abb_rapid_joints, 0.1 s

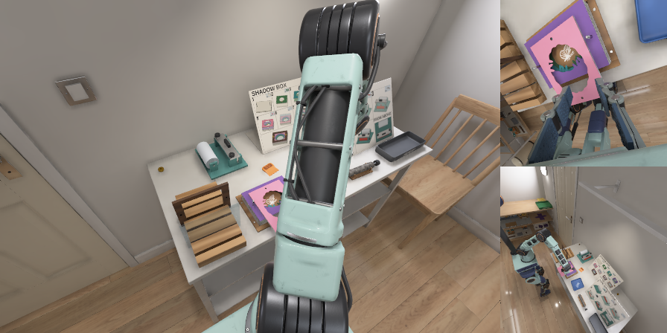R joints 38 40 -21 104 -145 -56 -69, 346 -303 144, 9 32 -94, -17 -93 -34, 45. Torso joints 429. Base. Head -29 46. Camera -9 97 767, 61 -33 -72, -48 -88 0
MoveAbsJ [37.8,40.1,-20.6,104.4,-145.2,-56.2,-68.9], vmax, fine, tool0;
g_MoveTo 44.7;
Set_torso [429.1];
Set_base [0.0,0.0,0.0];
Set_head [-28.7,45.8];

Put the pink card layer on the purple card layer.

MoveAbsJ [22.0,40.6,-27.1,108.5,-147.6,-41.8,-67.1], vmax, fine, tool0;
Set_base [0.0,0.1,0.0];
